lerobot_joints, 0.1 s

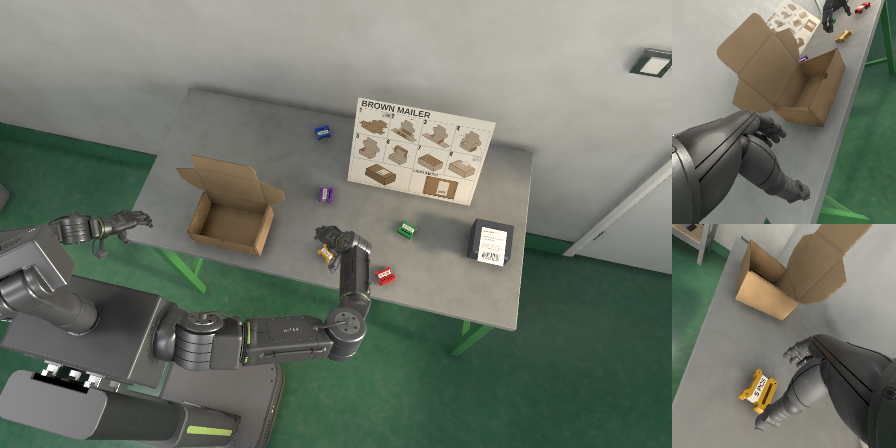R joints 37 66 -62 80 115 -43 -70, 480 -357 851, 2 4 -100, 55 84 5, 79, tips 13 -7 104, 17 85 105, 3 86 105, -10 86 102, -23 85 87. L joints 23 76 -59 136 29 -41 39, 370 197 924, 7 -5 -100, -82 57 -8, 67, tips 13 1 104, 18 -79 105, 4 -79 105, -11 -80 102, -23 -80 90. Torso joints 802. Base. Camera -38 -548 2237, 39 12 -91, 24 -97 -3
{"right_j1.pos": 37.1, "right_j2.pos": 65.9, "right_j3.pos": -62.1, "right_j4.pos": 79.6, "right_j5.pos": 115.2, "right_j6.pos": -43.1, "right_j7.pos": -70.1, "right_grip.pos": 99, "right_thumb_x.pos": 12.6, "right_thumb_y.pos": -6.5, "right_thumb_z.pos": 104.4, "right_index_x.pos": 17.2, "right_index_y.pos": 85.3, "right_index_z.pos": 105.0, "right_middle_x.pos": 2.9, "right_middle_y.pos": 85.7, "right_middle_z.pos": 105.0, "right_ring_x.pos": -10.2, "right_ring_y.pos": 85.8, "right_ring_z.pos": 102.2, "right_little_x.pos": -23.5, "right_little_y.pos": 85.1, "right_little_z.pos": 87.3, "left_j1.pos": 22.9, "left_j2.pos": 75.7, "left_j3.pos": -58.8, "left_j4.pos": 135.7, "left_j5.pos": 29.1, "left_j6.pos": -40.7, "left_j7.pos": 39.4, "left_grip.pos": 83, "left_thumb_x.pos": 12.6, "left_thumb_y.pos": 0.7, "left_thumb_z.pos": 104.5, "left_index_x.pos": 17.9, "left_index_y.pos": -79.1, "left_index_z.pos": 105.3, "left_middle_x.pos": 3.8, "left_middle_y.pos": -79.2, "left_middle_z.pos": 104.9, "left_ring_x.pos": -10.8, "left_ring_y.pos": -79.5, "left_ring_z.pos": 102.5, "left_little_x.pos": -23.3, "left_little_y.pos": -79.6, "left_little_z.pos": 90.0, "t1.pos": 801.7, "forward.pos": 0.0, "left.pos": 0.0, "turn_left.pos": 0.0}

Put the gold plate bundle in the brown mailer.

{"right_j1.pos": 35.3, "right_j2.pos": 62.8, "right_j3.pos": -61.9, "right_j4.pos": 75.8, "right_j5.pos": 115.7, "right_j6.pos": -42.1, "right_j7.pos": -73.1, "right_grip.pos": 86, "right_thumb_x.pos": 12.5, "right_thumb_y.pos": -2.2, "right_thumb_z.pos": 104.3, "right_index_x.pos": 17.2, "right_index_y.pos": 79.5, "right_index_z.pos": 104.8, "right_middle_x.pos": 2.9, "right_middle_y.pos": 81.1, "right_middle_z.pos": 105.0, "right_ring_x.pos": -10.2, "right_ring_y.pos": 81.1, "right_ring_z.pos": 102.3, "right_little_x.pos": -23.5, "right_little_y.pos": 81.5, "right_little_z.pos": 89.1, "left_j1.pos": 22.9, "left_j2.pos": 75.6, "left_j3.pos": -58.8, "left_j4.pos": 135.7, "left_j5.pos": 29.1, "left_j6.pos": -40.7, "left_j7.pos": 39.4, "left_grip.pos": 84, "left_thumb_x.pos": 12.6, "left_thumb_y.pos": 1.6, "left_thumb_z.pos": 104.6, "left_index_x.pos": 17.9, "left_index_y.pos": -79.5, "left_index_z.pos": 105.2, "left_middle_x.pos": 3.8, "left_middle_y.pos": -79.4, "left_middle_z.pos": 104.9, "left_ring_x.pos": -10.8, "left_ring_y.pos": -79.2, "left_ring_z.pos": 102.4, "left_little_x.pos": -22.7, "left_little_y.pos": -80.6, "left_little_z.pos": 89.4, "t1.pos": 801.7, "forward.pos": 0.1, "left.pos": 0.0, "turn_left.pos": 0.0}
